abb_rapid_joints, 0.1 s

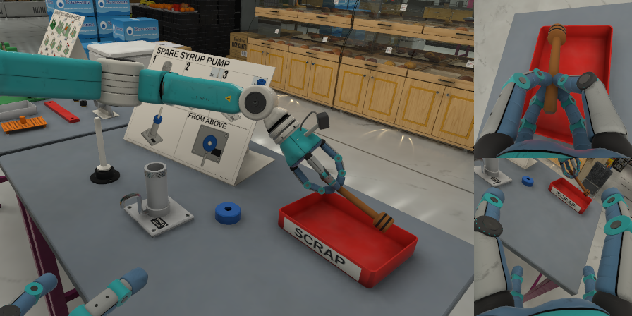R joints 20 50 -20 143 -125 47 -59, 390 -117 184, 53 80 -30, 72 -61 -34, 126, tips 0 -73 123, 72 0 123, 0 72 123, -72 0 123. L joints 67 47 -57 58 -87 38 -82, 729 253 108, 65 -45 -61, -27 -89 37, 7, tips 0 9 121, 10 0 122, 0 -12 122, -11 0 121. Torso joints 407. Base. Camera 472 -319 453, 11 89 -45, 99 -10 4
T_ROB_R: MoveAbsJ [20.0,50.5,-19.9,142.7,-124.8,47.4,-58.9], vmax, fine, tool0;
T_ROB_R: g_MoveTo 126.1;
T_ROB_R: Set_thumb [0.0,-72.5,123.2];
T_ROB_R: Set_index [72.4,0.0,123.3];
T_ROB_R: Set_middle [0.0,72.4,123.3];
T_ROB_R: Set_ring [-72.4,0.0,123.3];
T_ROB_L: MoveAbsJ [67.2,46.6,-56.7,58.4,-87.0,37.7,-82.3], vmax, fine, tool0;
T_ROB_L: g_MoveTo 7.3;
T_ROB_L: Set_thumb [0.0,8.8,121.2];
T_ROB_L: Set_index [9.9,0.0,121.5];
T_ROB_L: Set_middle [0.0,-11.9,122.4];
T_ROB_L: Set_ring [-10.5,0.0,121.4];
Set_torso [406.7];
Set_base [0.0,0.0,0.0];

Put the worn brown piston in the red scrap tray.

T_ROB_L: MoveAbsJ [66.5,46.7,-56.5,58.7,-86.9,37.0,-82.0], vmax, fine, tool0;
T_ROB_L: g_MoveTo 0.0;
T_ROB_L: Set_thumb [0.0,-17.2,101.0];
T_ROB_L: Set_index [-28.1,-2.0,81.5];
T_ROB_L: Set_middle [1.0,29.1,77.5];
T_ROB_L: Set_ring [27.5,-2.0,82.4];
